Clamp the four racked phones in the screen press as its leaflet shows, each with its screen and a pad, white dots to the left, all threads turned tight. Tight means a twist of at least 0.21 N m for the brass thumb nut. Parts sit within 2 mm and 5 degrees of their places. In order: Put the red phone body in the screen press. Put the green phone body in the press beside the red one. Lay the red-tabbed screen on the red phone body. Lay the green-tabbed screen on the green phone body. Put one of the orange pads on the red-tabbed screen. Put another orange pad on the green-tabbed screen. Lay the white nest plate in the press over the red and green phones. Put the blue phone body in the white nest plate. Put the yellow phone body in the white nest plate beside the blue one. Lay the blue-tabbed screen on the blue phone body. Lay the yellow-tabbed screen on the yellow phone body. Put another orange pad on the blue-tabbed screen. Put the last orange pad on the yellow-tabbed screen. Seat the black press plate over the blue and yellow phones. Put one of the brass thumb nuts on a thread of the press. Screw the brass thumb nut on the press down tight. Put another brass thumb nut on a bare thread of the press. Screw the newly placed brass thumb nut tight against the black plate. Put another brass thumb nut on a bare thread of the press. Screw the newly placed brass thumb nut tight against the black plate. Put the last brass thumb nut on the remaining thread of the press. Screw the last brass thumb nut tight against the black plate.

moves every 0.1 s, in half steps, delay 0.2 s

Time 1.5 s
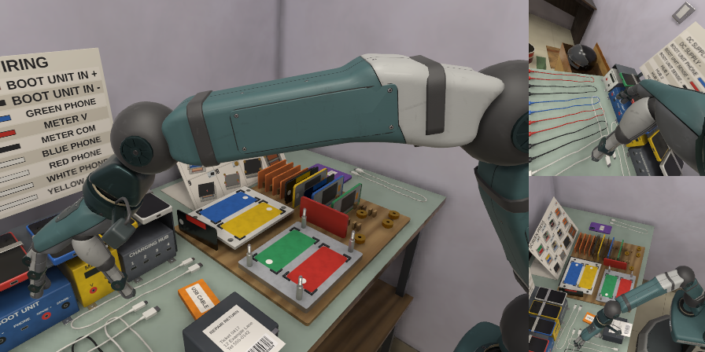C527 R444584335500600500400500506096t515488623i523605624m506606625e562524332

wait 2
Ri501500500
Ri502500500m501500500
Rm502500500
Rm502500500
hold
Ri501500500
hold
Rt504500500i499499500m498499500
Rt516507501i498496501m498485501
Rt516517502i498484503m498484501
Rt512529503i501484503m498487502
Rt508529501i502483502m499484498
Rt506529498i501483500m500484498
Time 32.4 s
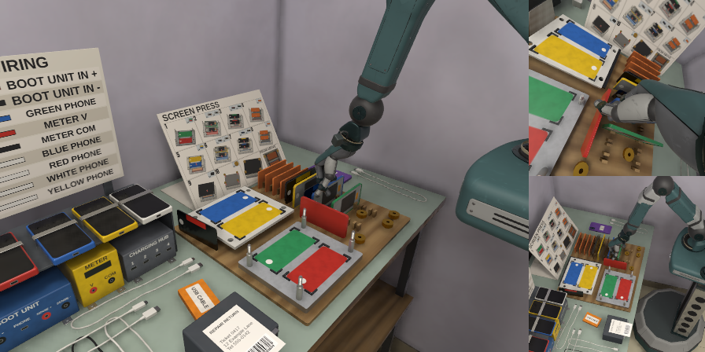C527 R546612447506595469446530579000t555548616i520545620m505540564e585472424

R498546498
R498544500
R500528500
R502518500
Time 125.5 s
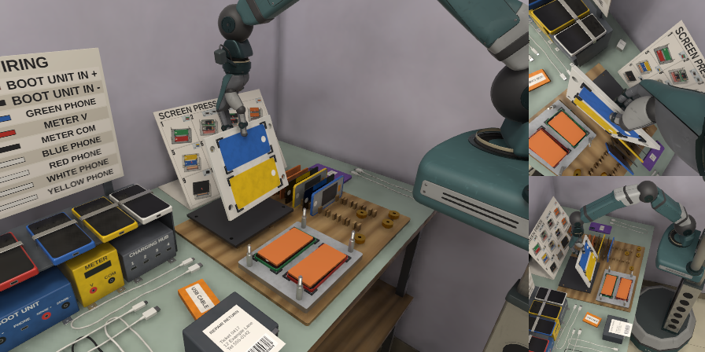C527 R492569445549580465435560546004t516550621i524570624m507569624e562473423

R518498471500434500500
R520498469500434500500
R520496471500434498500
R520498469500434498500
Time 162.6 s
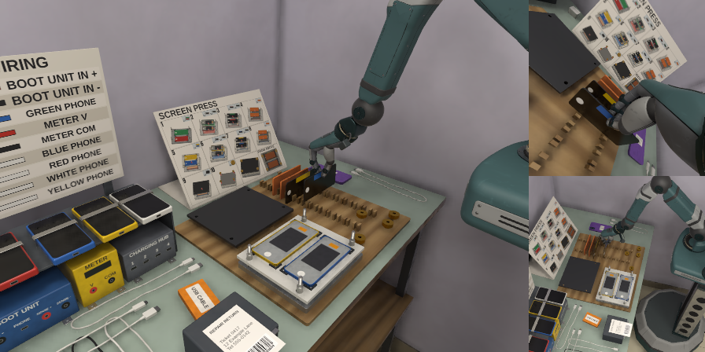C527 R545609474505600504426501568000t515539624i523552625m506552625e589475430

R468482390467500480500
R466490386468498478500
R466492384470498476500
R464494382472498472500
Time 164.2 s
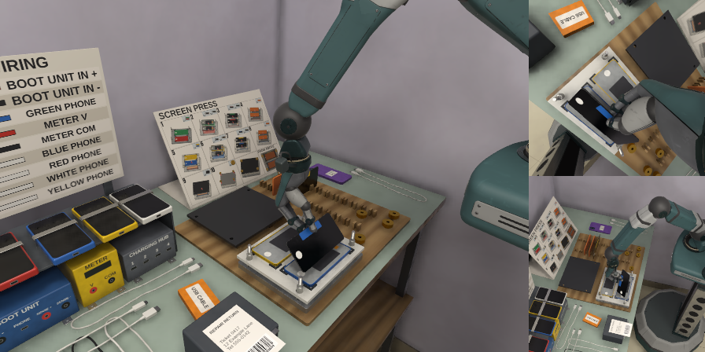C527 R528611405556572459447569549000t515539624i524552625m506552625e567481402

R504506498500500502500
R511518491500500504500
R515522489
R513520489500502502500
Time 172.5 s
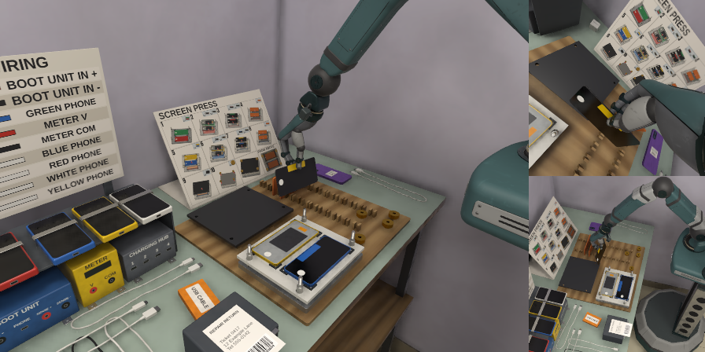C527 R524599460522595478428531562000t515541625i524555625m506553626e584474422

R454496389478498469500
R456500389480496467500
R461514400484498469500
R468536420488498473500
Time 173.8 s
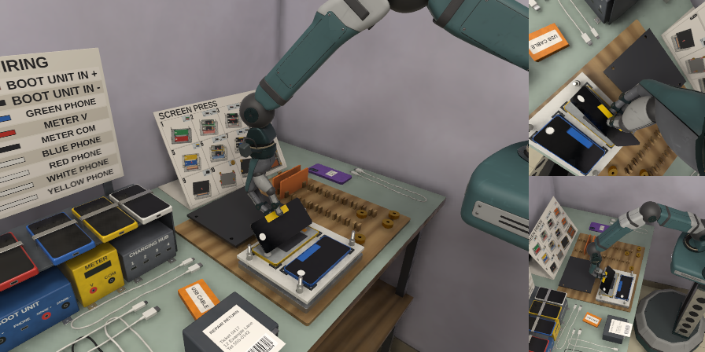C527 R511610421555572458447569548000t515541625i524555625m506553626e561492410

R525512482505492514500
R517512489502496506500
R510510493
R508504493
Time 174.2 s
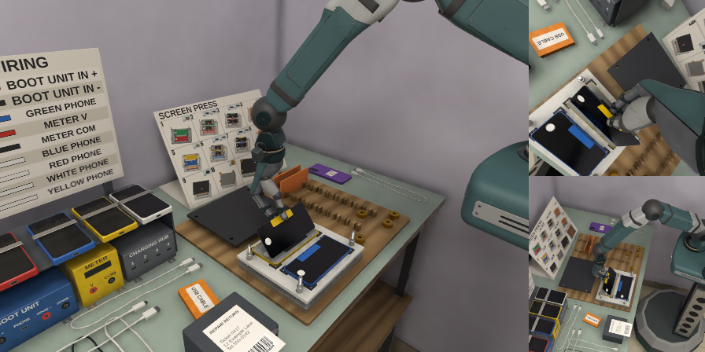C527 R514612418552577462439564547000t515541625i524555625m506553626e563488408

hold
R502498498
hold
hold
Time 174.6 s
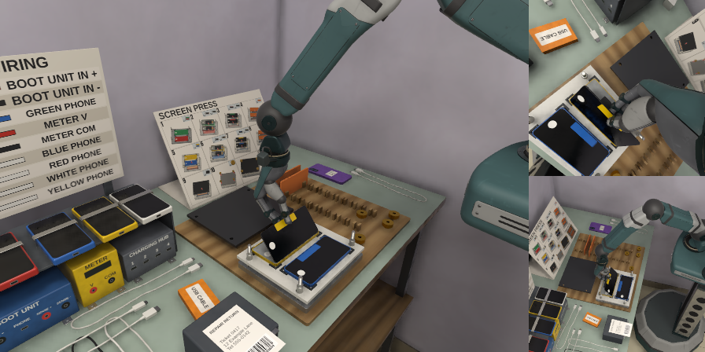C527 R516613417552577463439564547000t515541625i524555625m506553626e563487408

Rt500508497m500496498
Rt500503499i500499499m500499499
Rt500499500i500501500m500501500
Rt500497500i500504500m500503500
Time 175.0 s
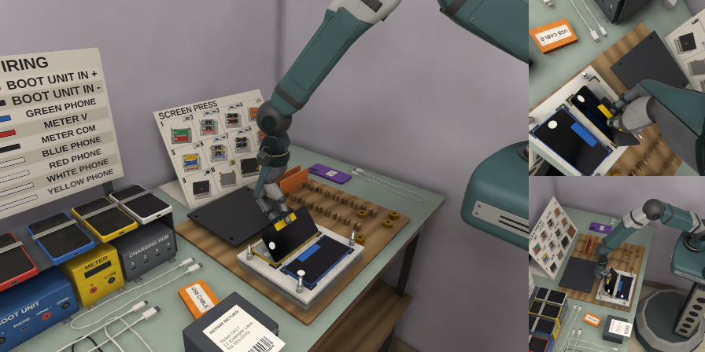C527 R516613417552577463439564547000t515541625i524555625m506553626e563487407

Rt500495500i500505500m500505500
Rt500485499i500515500m500514499
Rt500487500i500510501m500512500
Rt500491500i500506500
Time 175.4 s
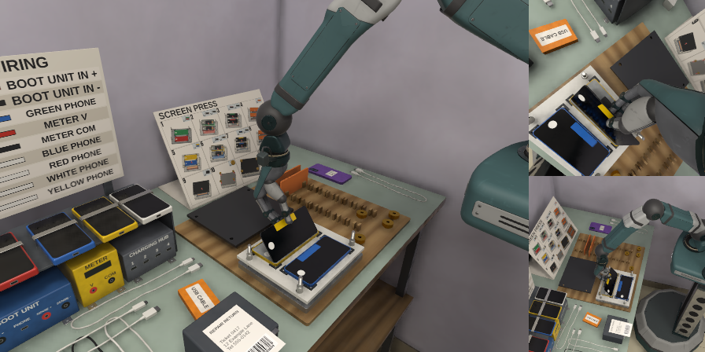C527 R516613417552577463439564547005t515538625i524558625m507557626e563487407

Rt500497500m500502500
hold
hold
R498506502502504506500
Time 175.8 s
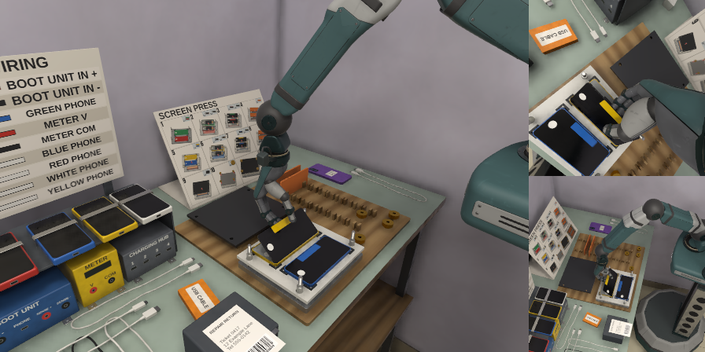C527 R516613417552577463439564547028t515525624i524568625m507568625e563487407

R496514506505510514500
R497518508505512516500
R495518508505512516500
R494520506505512516500
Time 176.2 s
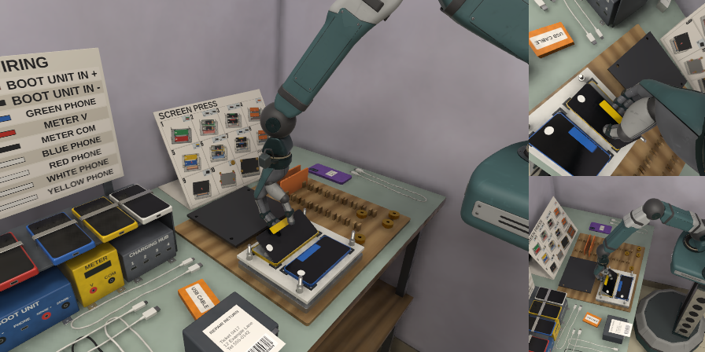C527 R515615418545581462437559551028t515525624i524568625m507568625e564487408

R494520506505512516500
R493514511503510512500
R489506513503506508500
R489492513
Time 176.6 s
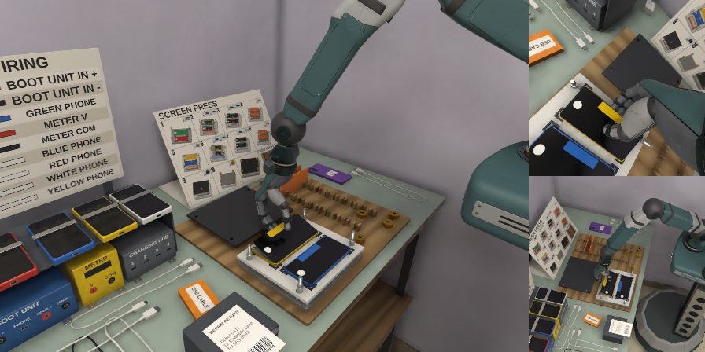C527 R513620419533586462436551558028t515525624i524568625m507568625e564487408

R491474511500502502500
R494450504
R500438500
R504456498
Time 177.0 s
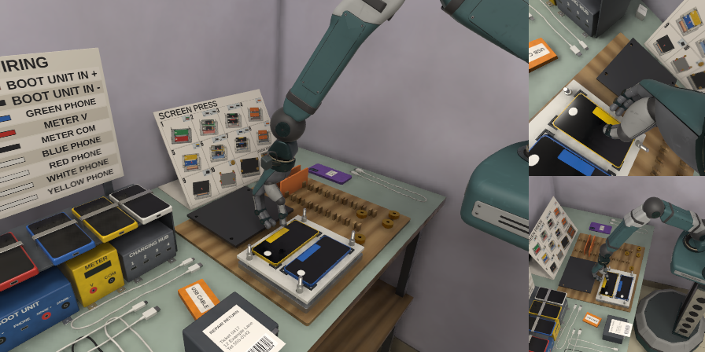C527 R511616422530587461436549560028t515525624i524568625m507568625e565487409

R502482498
hold
hold
R507502542504500506500t500505500i500496500m500495500
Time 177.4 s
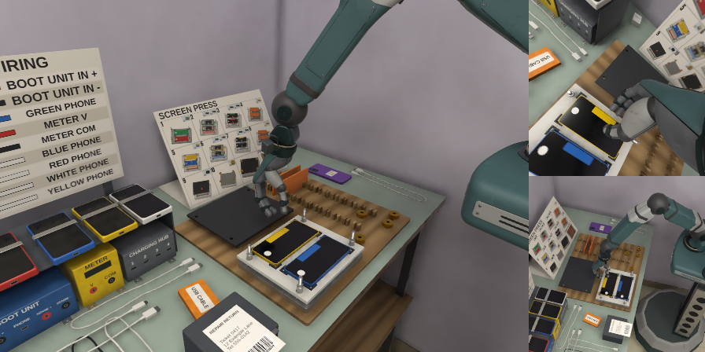C527 R511609421530587461436548560028t515525624i524568625m507568625e568481408

R516502585509500513500
R522504617513502517500t500505500i500496500
R523504629517502519500i500499500
R523504635521500519500t501509497i499496499m500496498
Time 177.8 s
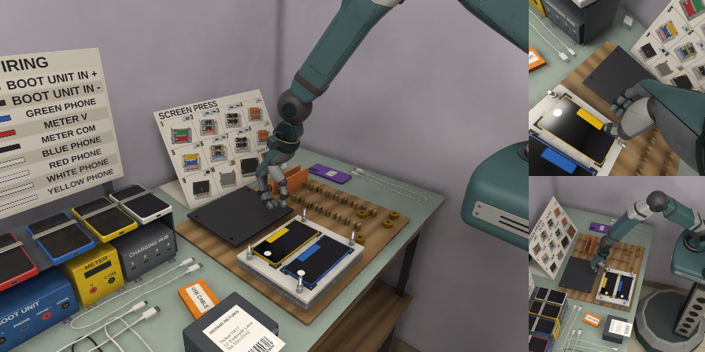C527 R512609432525590465434542562020t515529624i524565625m507564625e570481411

R524506639523498518500t500502499i500499500m500498499
R526506641525498516500t500506498i499497499m500496499
R526506639525498514500t501508498i499496499m500496499
R526506639527498512500t500495501i500502500m500502501
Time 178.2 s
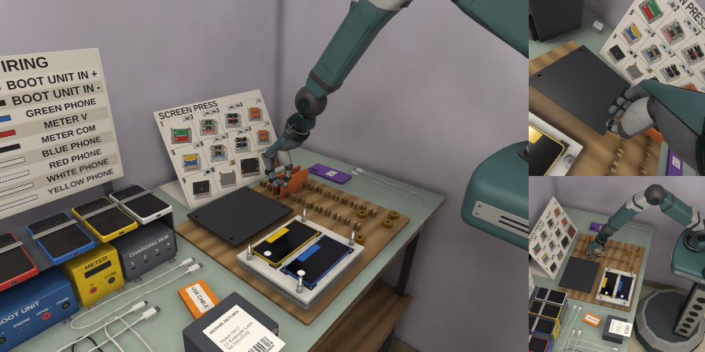C527 R516611460513597479429524567012t516535623i524562625m507561624e575482423

R525506633529496510500t499493502i501502501
R522504615524496506500
R516502589520498505500
R510502551512500503500
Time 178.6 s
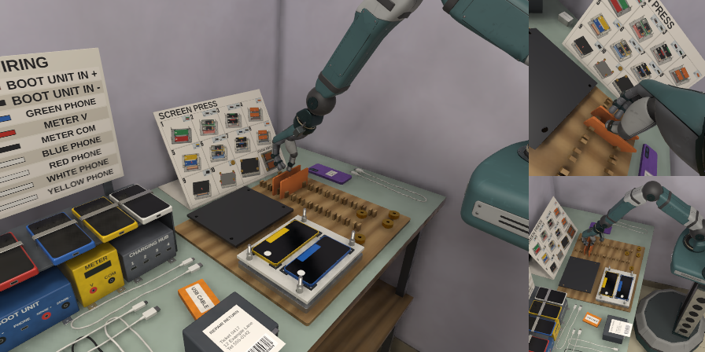C527 R520612488505600497427506568015t515533624i524563625m507562625e579487434

R505502520
hold
hold
R504524500504498502500
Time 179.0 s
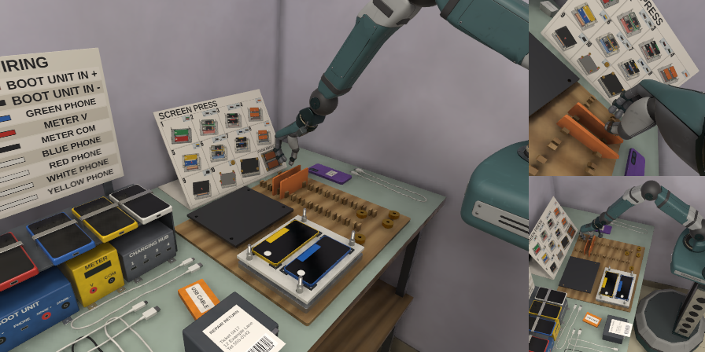C527 R522612497504600504427500568016t515531624i524562625m507563625e581491438

R506546500508498505500
R504550500
R502538500
R500522500
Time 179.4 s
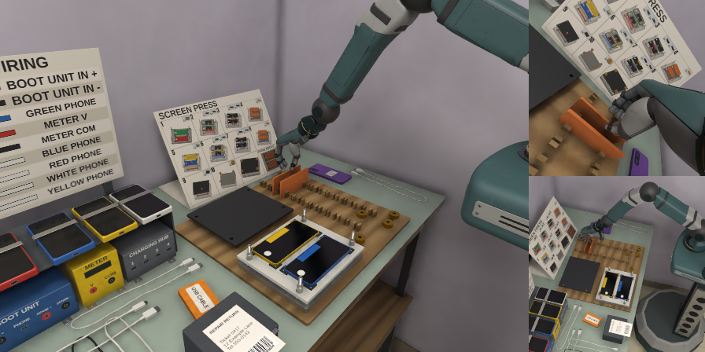C527 R523618497502600507426496567016t515531624i524562625m507563625e580494440

R500508500
hold
hold
Rt500504500i500496500m500496500
hold
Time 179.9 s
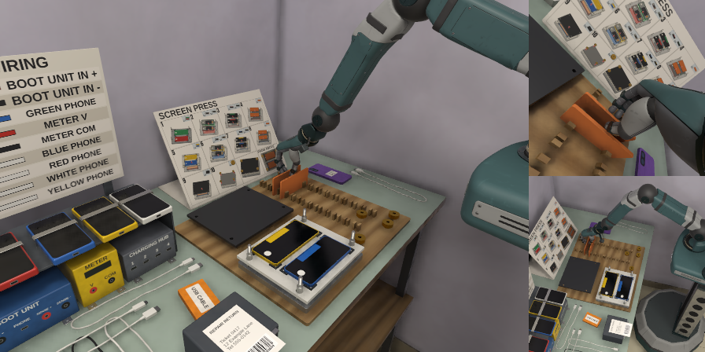C527 R522622497501600508426496567016t515531624i524562625m507563625e579497441

Rt500504500i500496500m500496500
Rt500503500i500496500m500495500
Rt500503500i500496500
Rt500503500i500495500m500495500
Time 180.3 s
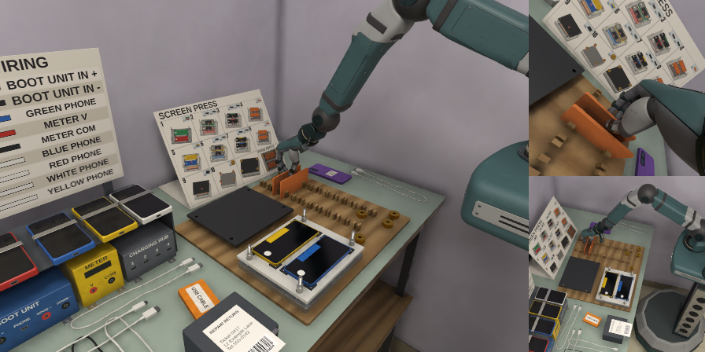C527 R522622497501600508426496567008t515535624i524558625m507558625e579497441

Rt500504500i500495500m500495500
Rt501500500i500498500m500499500
Rt501504499i499499499m500499499
Rt501509497i498498498m499498498
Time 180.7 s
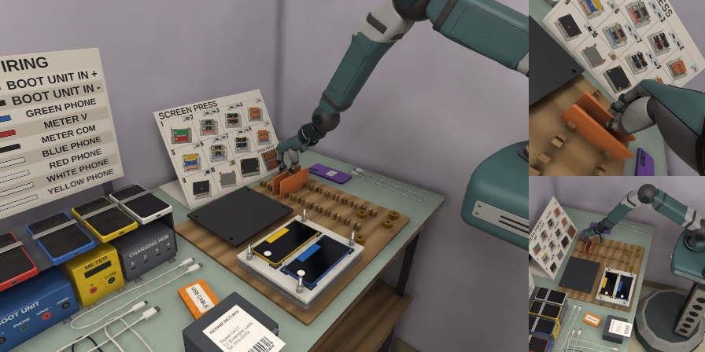C527 R522622497501600508426496567002t515536625i525554626m507554626e579497441

Rt501511496i499497498m499496497
hold
R500488500i499495499m500495498
R500466500
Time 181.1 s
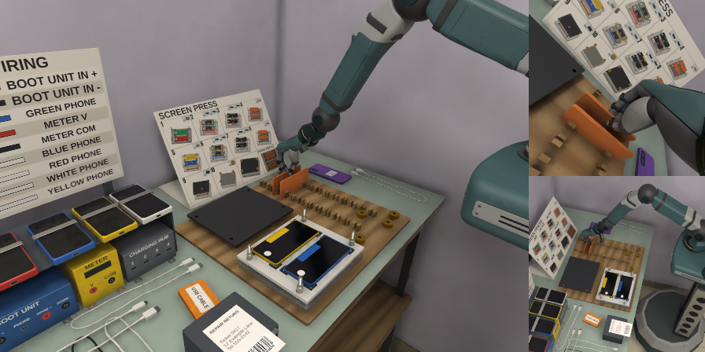C527 R522622497501600508426496567001t515538624i524554625m506554625e579497441

R500440498
R500416496498500500500i499495498
R502410478494500496500
R503418450486502495500
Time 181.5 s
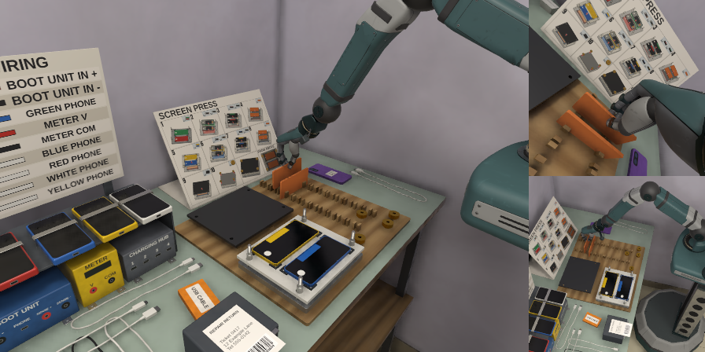C527 R522614497501600508426496567001t515538624i524554626m507554625e580493439

R503442424479502491500
R503468404475502488500
R503486394473502486500
R502492390473502484500
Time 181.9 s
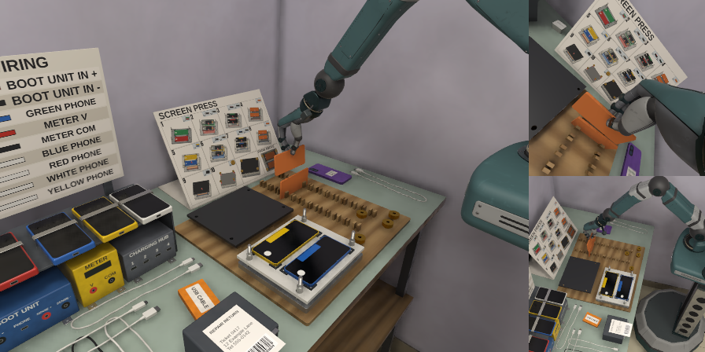C527 R523599485505600497427506568001t515538624i524554625m507554625e585479431

R502492388475500482500
R502494388475500482500
R502494386477500480500
R500494388478498477500
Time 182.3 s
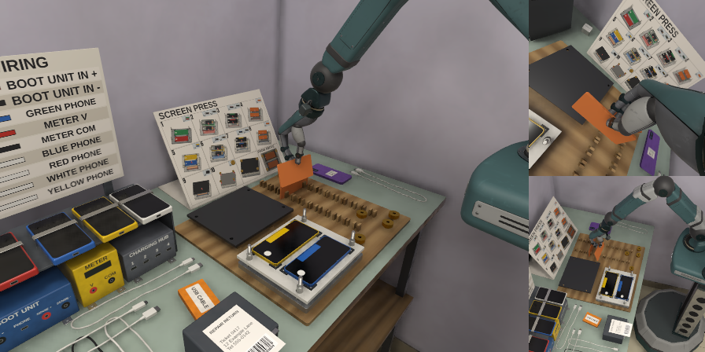C527 R525597462516597480429526566001t515538624i524554625m507554625e585473422

R500494386478498477500
R500494386480498477500
R500494384482496475500
R502496384484494473500
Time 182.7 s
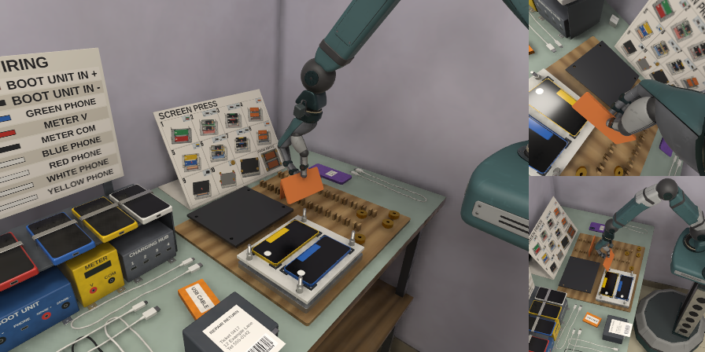C527 R526595439530589466434545560001t515538624i524554625m507554625e583470414

R500502388488494473500
R501516398490494475500t500509497
R502536418493494480500
R502556448497496486500
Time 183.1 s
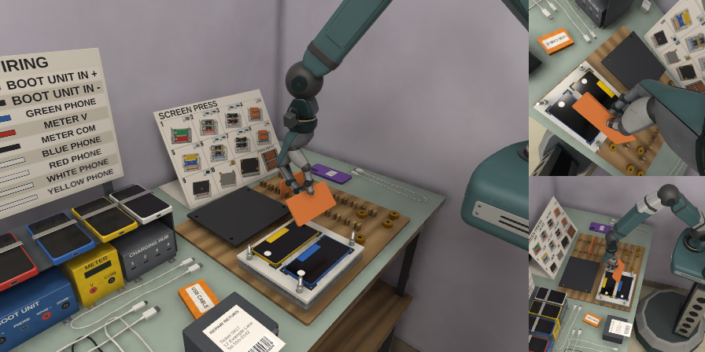C527 R527595416547578460441562552001t515538624i524554625m507554625e579470405

R502566474497498492500
R501566492
R500550500
R500524502
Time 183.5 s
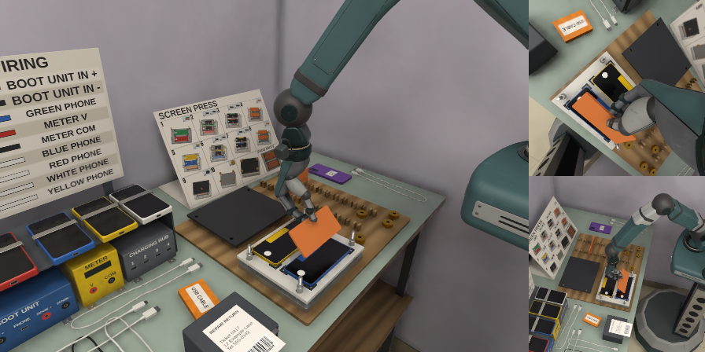C527 R528606405555573459446568549001t515538624i524554625m507554625e570477401

hold
hold
hold
R504514498500502498500
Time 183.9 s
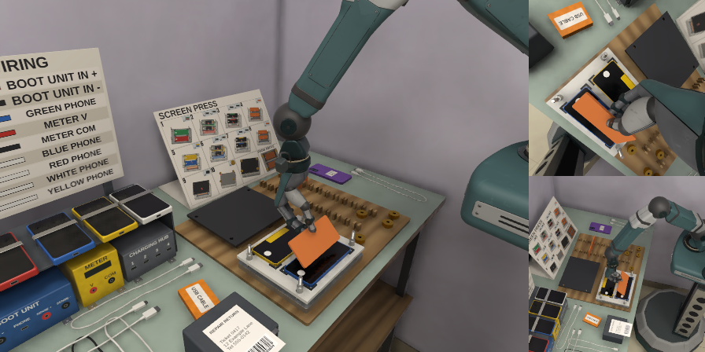C527 R528611406555573459446568549001t515538624i524554625m507554625e567481402

R510528495
R512528493500500498500
R510518493
R506508496
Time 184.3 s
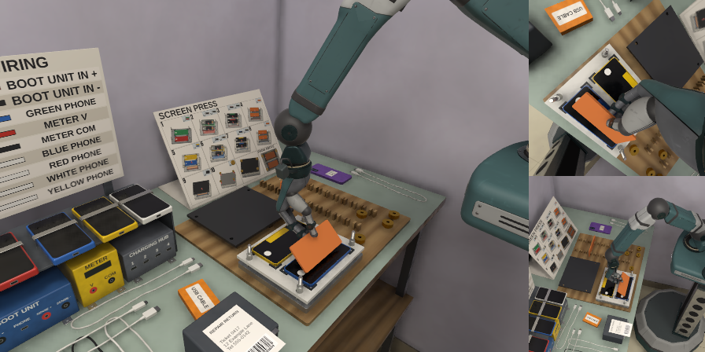C527 R529615405555572458447569550001t515538624i524554625m507554625e565482402

hold
hold
Rt500505499i500498499m500498499
Rt501500500i500499500m500499500
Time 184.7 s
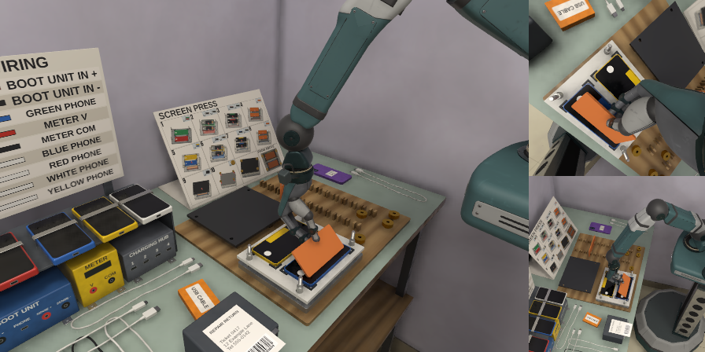C527 R530616404556572459447569549001t515538624i524554625m507554625e565484402

Rt500498500i500502500m500502500
Rt500496500i500504500m500504500
Rt500490500i500511500m500512500
Rt500489500i500513500m500513500
Rt500493500
Rt500497500i500504500m500504500
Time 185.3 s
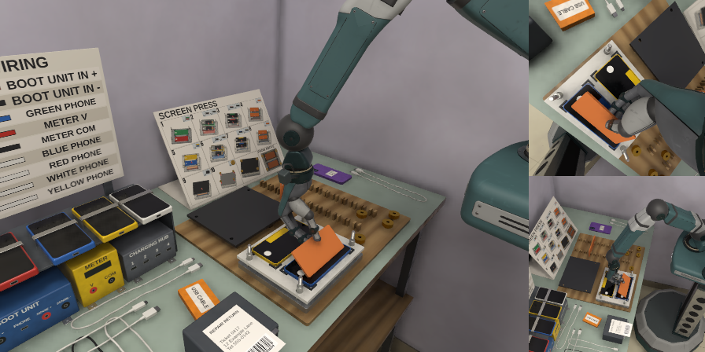C527 R530616404556572459447569549011t515533624i524559625m507559625e565484402

hold
hold
R502502500500502502500
R502506500503504510500
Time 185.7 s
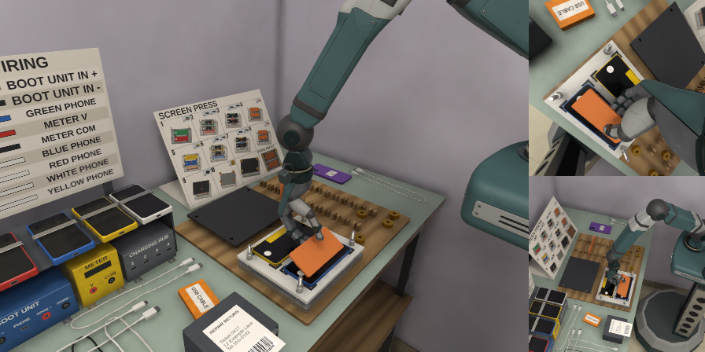C527 R530616404556572459447569549028t515526624i524568625m507569625e565484402

R502508502505506516500
R500508502505506518500
R500508502505506518500
R500508502505506518500
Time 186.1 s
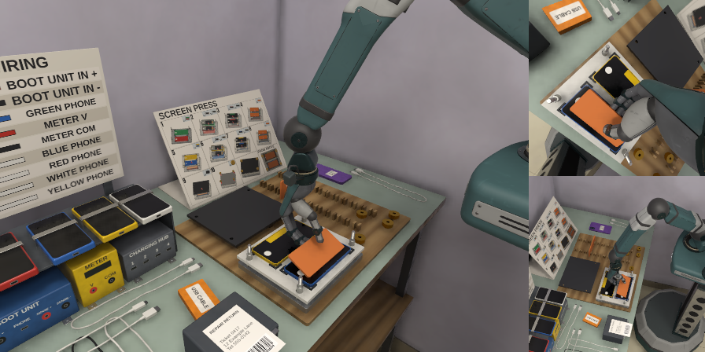C527 R530618404549577459444564553028t515525624i524568625m507569625e565482402

R500508504505506516500
R498506506503504514500
R493504511503504510500
R487502513
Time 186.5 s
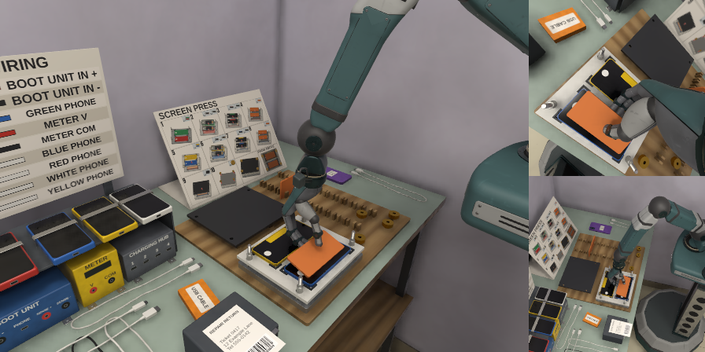C527 R529620405538583460439555557028t515525624i524568625m507569625e567481402

R489502511
R494502506
hold
hold
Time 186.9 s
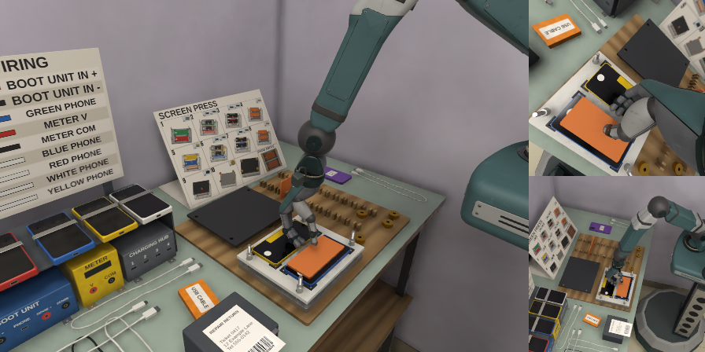C527 R527620407535585460438553558028t515525624i524568625m507569625e567481403

hold
R495500488
R491500479
R496500478
R507500485
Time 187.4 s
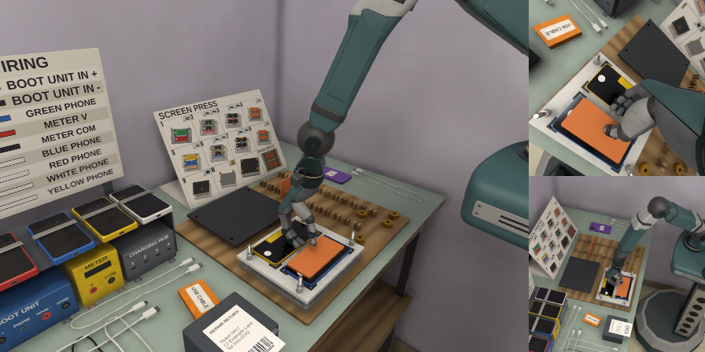C527 R526620406534585460438553558028t515525624i524568625m507569625e566481403

R513500489
R511500489
R508500493
R502498498
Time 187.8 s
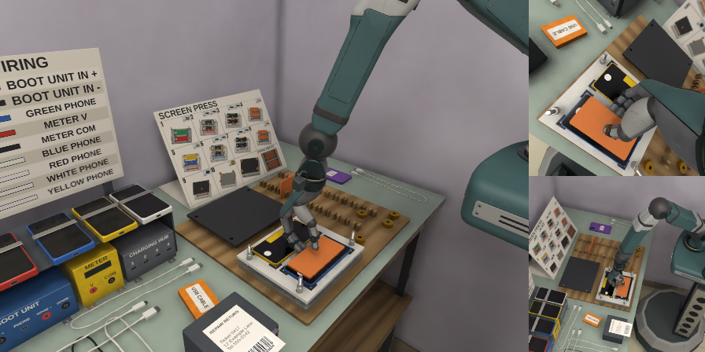C527 R528620403534585459438553558028t515525624i524568625m507569625e566481401

R498484502
R494468504
R496454504500498500500
R500450502
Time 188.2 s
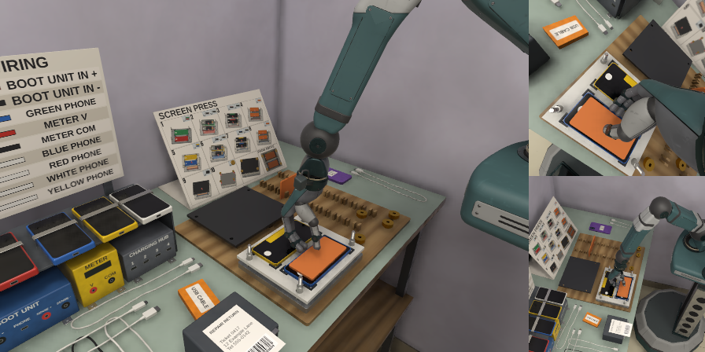C527 R528618402534585459438553558028t515525624i524568625m507569625e567480400

R500466500
R500486500
hold
hold
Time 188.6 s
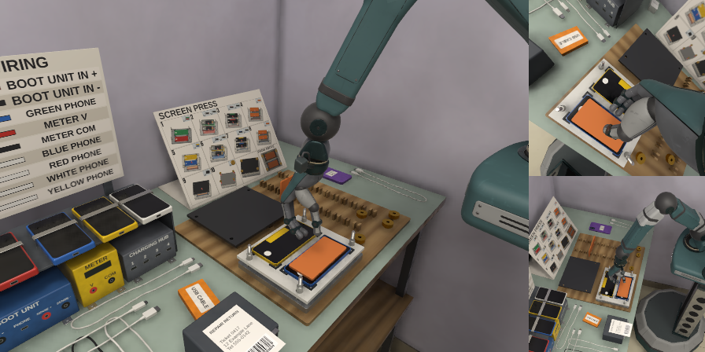C527 R528610403535585460437553557028t515525624i524568625m507569625e572474399

R503502540502502506500t500501500i500499500m500499500
R504502582507504512500t501507499i499497499m499497499
R504502616509506517500t500503500i500497500m500496500
R505502630513504519500t500508498i499496499m500496499
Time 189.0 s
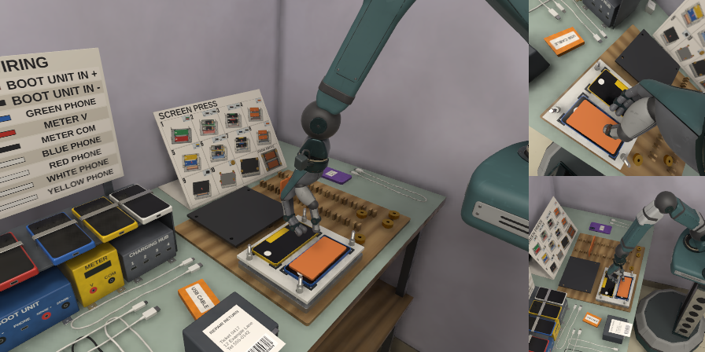C527 R528610408532586461437550559027t515526624i524568625m507568625e573474401

R505502634517502519500t499499501i500499501m500499501
R505502638519502519500t500506499i500498500m500497499
R506502640521502519500t500496501i501502500m500501500
R506502640523500516500t500497500i500501500m500501500
